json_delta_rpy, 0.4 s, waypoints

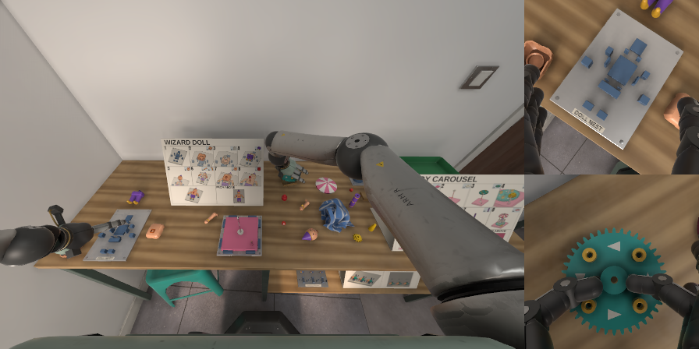R 746 -135 59, 45 -32 -83, -49 -87 8, 20, tips 0 -17 129, 23 80 144, 0 20 131, -23 80 144. L 397 558 123, 50 28 -82, 50 -87 1, 126, tips 0 76 145, 23 -74 147, 0 -74 147, -23 -74 147. Base. Head 0 46. Camera 135 3 678, 69 0 -72, 0 -100 0

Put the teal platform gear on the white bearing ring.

{"right": {"position": {"x": -20.1, "y": 2.2, "z": 54.8}, "rotation": {"roll": -0.1, "pitch": -0.1, "yaw": 1.0}, "grip": 0.04, "thumb": {"thumb_x": 0.0, "thumb_y": 8.0, "thumb_z": -4.0}, "index": {"index_x": 0.0, "index_y": -1.0, "index_z": 1.0}, "middle": {"middle_x": 0.0, "middle_y": -12.0, "middle_z": -5.0}, "ring": {"ring_x": 0.0, "ring_y": -1.6, "ring_z": 0.9}}, "left": {"position": {"x": -0.2, "y": 0.0, "z": 0.0}}, "base": {"forward": 0.1, "left": -0.1, "turn_left": 0.0}}
